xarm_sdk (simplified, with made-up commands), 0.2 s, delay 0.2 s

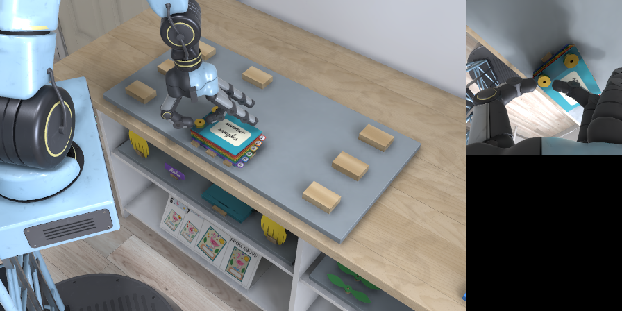R 403 204 69, 8 -2 -100, 98 -18 9, 28, tips 0 -26 158, 30 124 158, 0 25 161, -30 122 159. Camera 183 -741 973, 21 66 -72, 95 -31 0
arm.set_servo_cartesian([403.5, 204.2, 68.5, 175.0, 0.0, 79.4])
arm.set_gripper_position(154)
arm.move_thumb(0.0, -26.2, 158.1)
arm.move_index(30.3, 123.9, 157.8)
arm.move_middle(0.0, 24.6, 160.5)
arm.move_ring(-30.3, 122.1, 159.3)

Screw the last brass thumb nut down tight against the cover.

arm.set_servo_cartesian([405.4, 205.6, 68.8, 176.4, 2.6, 131.7])
arm.move_thumb(0.0, -26.8, 158.2)
arm.move_index(30.3, 124.7, 157.1)
arm.move_middle(0.0, 24.5, 160.6)
arm.move_ring(-30.3, 125.6, 155.8)
